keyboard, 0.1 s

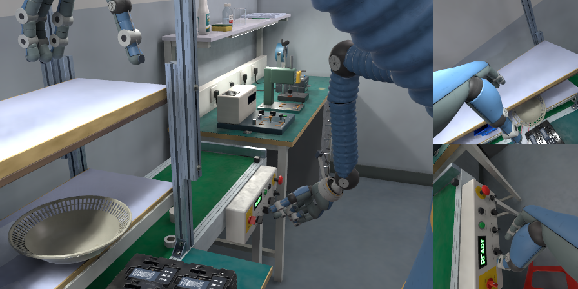R 212 828 1481, -91 41 1, 31 67 67, 37, tips 27 31 198, 27 118 200, 11 70 120, -18 65 106. L -229 114 809, 0 100 0, 92 0 -39, 154, tips 26 17 196, 37 -167 198, 7 -168 200, -22 -169 194. Camera 1509, -1 35 94, 100 2 0

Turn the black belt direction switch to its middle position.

-
